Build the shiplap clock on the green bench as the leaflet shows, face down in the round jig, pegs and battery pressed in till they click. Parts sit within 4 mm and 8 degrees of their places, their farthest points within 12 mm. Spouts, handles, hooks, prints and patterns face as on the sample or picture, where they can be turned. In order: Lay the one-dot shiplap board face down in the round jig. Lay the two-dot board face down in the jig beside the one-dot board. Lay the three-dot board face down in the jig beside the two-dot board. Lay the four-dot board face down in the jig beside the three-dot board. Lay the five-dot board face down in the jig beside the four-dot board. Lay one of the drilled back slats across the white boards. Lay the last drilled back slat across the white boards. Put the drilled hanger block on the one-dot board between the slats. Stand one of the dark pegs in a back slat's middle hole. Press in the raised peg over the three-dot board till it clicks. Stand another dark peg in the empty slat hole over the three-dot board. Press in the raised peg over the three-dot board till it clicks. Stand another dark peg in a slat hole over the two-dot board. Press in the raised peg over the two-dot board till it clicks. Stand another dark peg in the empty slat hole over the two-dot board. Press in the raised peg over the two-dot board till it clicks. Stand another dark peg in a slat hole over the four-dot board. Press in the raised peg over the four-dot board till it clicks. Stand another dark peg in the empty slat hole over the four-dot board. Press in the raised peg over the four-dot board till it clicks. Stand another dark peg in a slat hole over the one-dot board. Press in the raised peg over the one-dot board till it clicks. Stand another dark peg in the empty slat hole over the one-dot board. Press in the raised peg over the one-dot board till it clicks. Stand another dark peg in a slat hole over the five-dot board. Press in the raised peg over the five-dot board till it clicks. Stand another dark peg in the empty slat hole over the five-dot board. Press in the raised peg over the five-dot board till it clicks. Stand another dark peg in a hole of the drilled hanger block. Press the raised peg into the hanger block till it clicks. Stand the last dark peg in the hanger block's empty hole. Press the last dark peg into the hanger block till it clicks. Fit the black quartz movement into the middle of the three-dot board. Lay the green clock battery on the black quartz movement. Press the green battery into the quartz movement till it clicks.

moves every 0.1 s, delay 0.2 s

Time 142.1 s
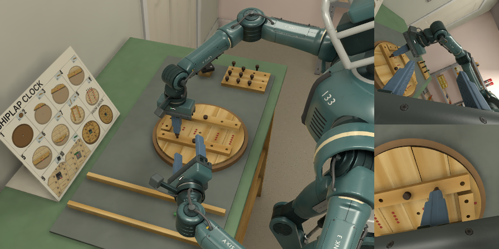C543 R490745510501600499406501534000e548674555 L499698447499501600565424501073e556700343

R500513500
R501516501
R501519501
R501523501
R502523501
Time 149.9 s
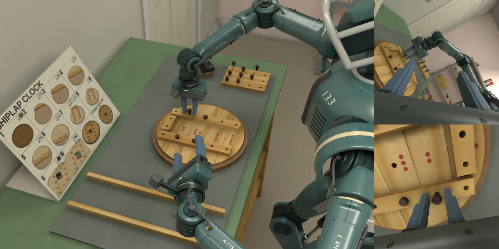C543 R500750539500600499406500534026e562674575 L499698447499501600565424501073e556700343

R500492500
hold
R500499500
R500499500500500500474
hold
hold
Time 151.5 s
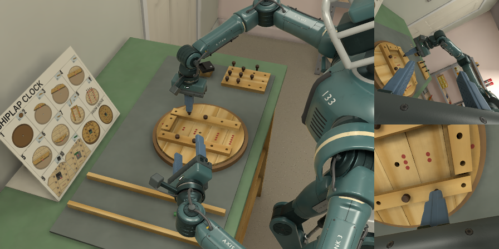C543 R500748539500600499406500534000e563673575 L499697446499501600565424501073e556700343

R502522501
R499501501500500500510 L498501501
R499501501500500500505
hold
hold
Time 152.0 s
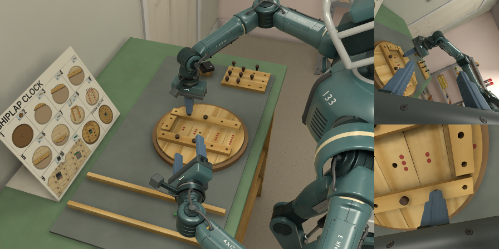C543 R499750539500600500406500534005e562674575 L499698446499501600565424501073e556700343

hold
R500500500
R502490502
R507480507
R520479519
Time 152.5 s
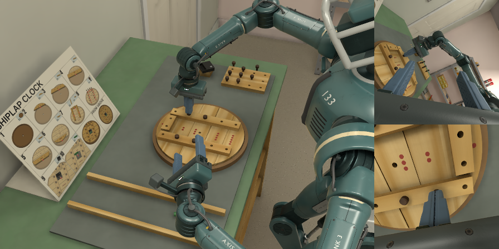C543 R499749539500600499406500534000e562674575 L499698446499501600565424501073e556700343

R534486532500500500530
R542493541
R545497543
R545499543
R545500543e554501521
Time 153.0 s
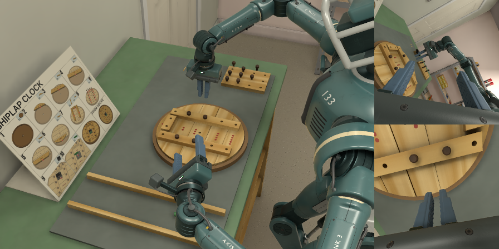C543 R515742554499600499406500534016e577670586 L499698447499501600565424501073e556700343

R545500543
R546500543
R546501543
R545502544
R545506543
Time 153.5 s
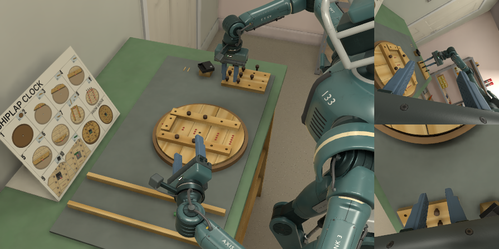C543 R539742576499600499406500533030e607673597 L499698446499501600565424501073e556700343

R543512540
R531522529
R519530518
R508528508
R502521503
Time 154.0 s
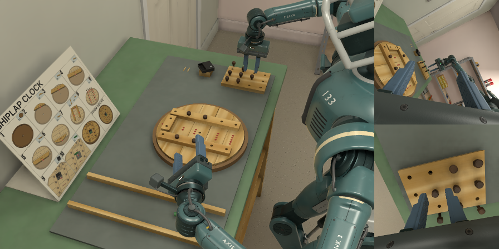C543 R559749595499600499406500533030e633679596 L499698447499501600565424501073e556700343

R500512500
hold
hold
hold
R499500500500500500470
hold
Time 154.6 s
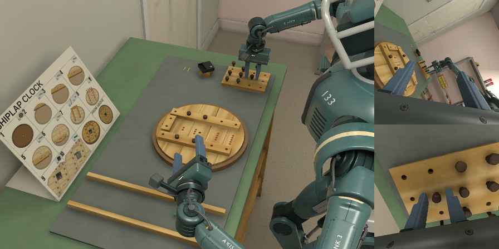C543 R560756597499600499406500534030e632679596 L499698447499501600565424501073e556700343

R500500500
hold
hold
hold
hold
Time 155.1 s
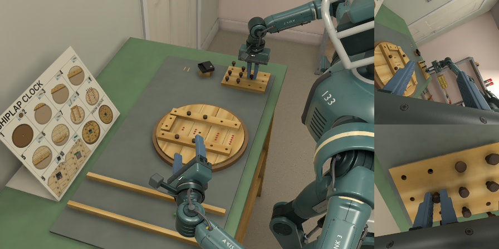C543 R560756597499600499406500534013e632679596 L499698446499501600565424501073e556700343

hold
R500489500
R499478499
R497467494
R493463486
R486469470
R480480455
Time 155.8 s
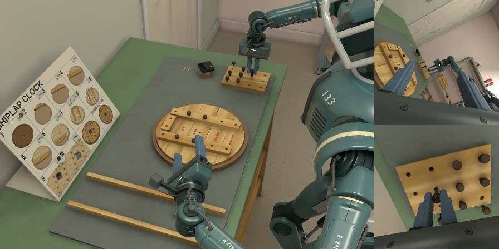C543 R560748596499600499406500533013e634679596 L499698447499501600565424501073e556700343

R477491449
R477496447e461488503 Le500499500
R477499447e458486501
R476500447e453488498
R476501446e449489494
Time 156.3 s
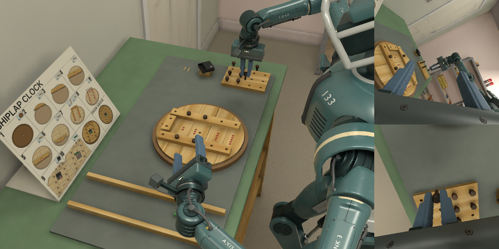C543 R549738571500600500406500533013e616674598 L499698447499501600565424501073e556700343

R476500446
R477500447
R477500446
R477500448
R477500447e448493470
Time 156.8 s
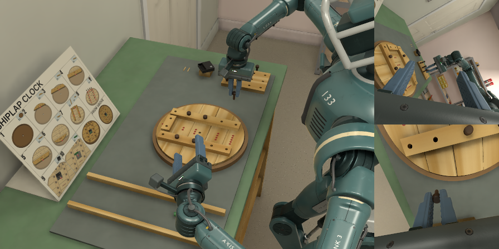C543 R537738545500600500406500533013e593669594 L499698447499501600565424501073e556700343

R476500447
R476500447
R478501450
R479502453
R483504463
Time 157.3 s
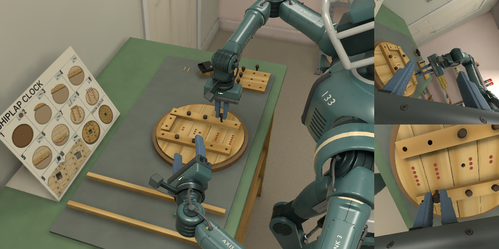C543 R525738517501600500406500534013e566667578 L499698446499501600565424501073e556700343

R489506476
R495505489
R499502497
hold
hold
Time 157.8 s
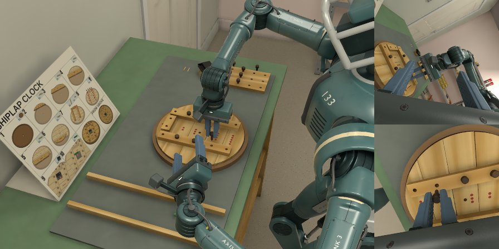C543 R517741500500600500406500534013e554669564 L499698446499501600565424501073e556700343

R500507501
R500513501
R500517501
R500516500e498505498
R500514500
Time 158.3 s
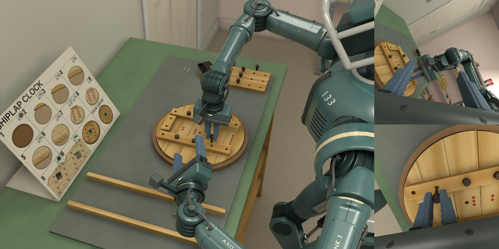C543 R517744500500600500406500534013e554671564 L499698447499501600565424501073e556700343

R500511500
R500510500
R500510501500500500513
R500509501
hold
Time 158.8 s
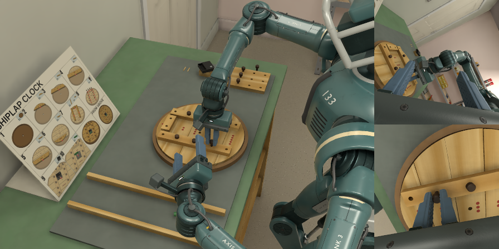C543 R518750500500600500406500533013e553673563 L499697446499501600565424501073e556700343

hold
R500498500
R500491501
R500483501
R500484500
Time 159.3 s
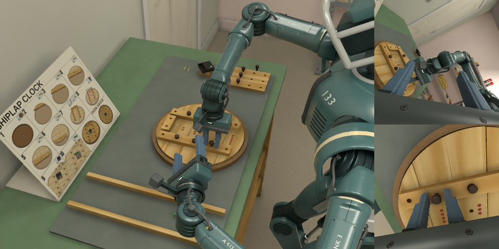C543 R518751501500600500406500534026e553674563 L499698446499501600565424501073e556700343

R500490500
hold
hold
R500500500500500499474
hold
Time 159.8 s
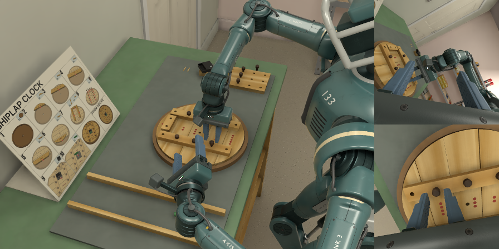C543 R518745501500600500406500533026e553671564 L499698447499501600565424501073e556700343

R500500500500500500500
hold
hold
hold
R500501500
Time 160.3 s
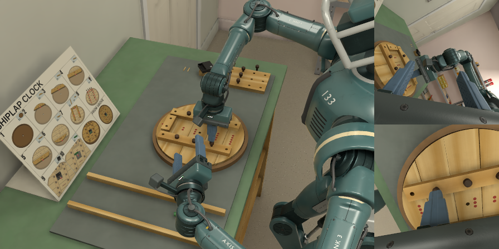C543 R518745501501600500406501534000e553671564 L499698447499501600565424501073e556700343

R500506500
R500511500
R500513500
R500514500
R501518500
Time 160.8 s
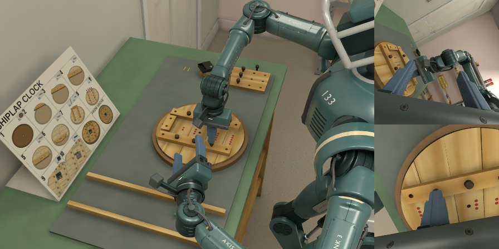C543 R517748501500600500406500534000e553672564 L499698446499501600565424501073e556700343

R501522501
R502522501
hold
hold
R501504501
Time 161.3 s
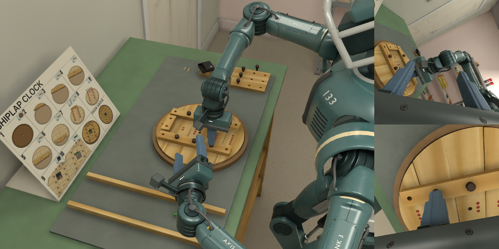C543 R517750501500600500406500534000e553674564 L499697446499501600565424501073e556700343

R502492504
R508480519
R516474536500500500530e526483531
R522481549e538485541
R524492554
R524498556
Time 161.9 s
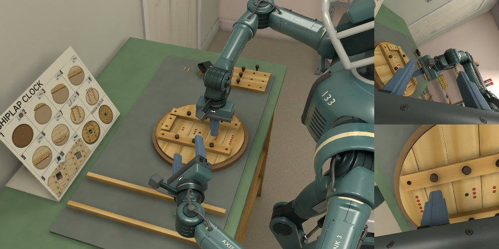C543 R521743509500600500406500534001e559670571 L499698446499500600565424501073e556700343

R525500556
R525500556
R524500556
R525500557
R525500557
